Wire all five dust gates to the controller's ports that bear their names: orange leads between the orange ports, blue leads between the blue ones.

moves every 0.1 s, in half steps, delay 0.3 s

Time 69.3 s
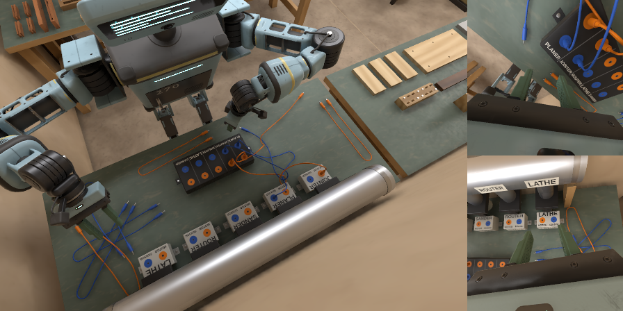C567 R422665265537579451420500440046e333643322 L504699369478597514453502412045e577636401

L535558530524502544500
L525570520515502529500
L514564511509502515500
L506546505504500505500
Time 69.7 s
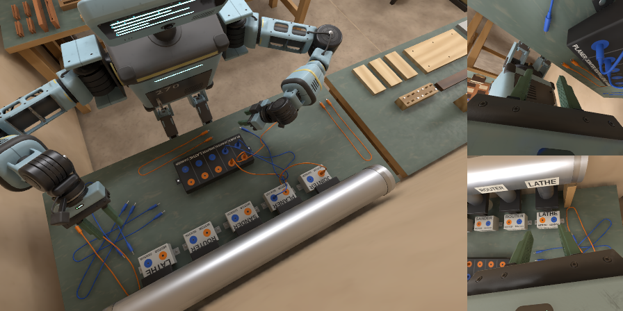C567 R422665265537579451420500440046e333643321 L514705378438570535452500412045e585652425

L500524500
hold
hold
L500500500
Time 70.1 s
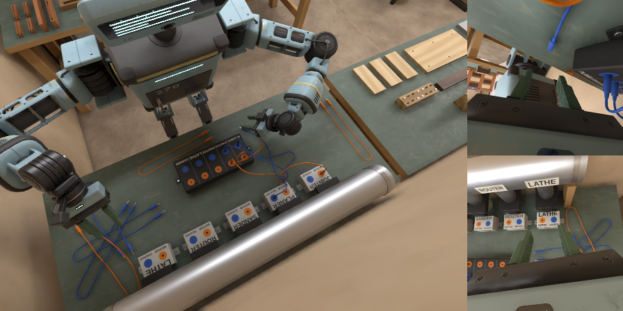C567 R422665265537579451420500440046e333643321 L517717380431561538452500413045e585661427

hold
L500502500500500500495
L500512500
L497526500500500500489e499504492
L497542500
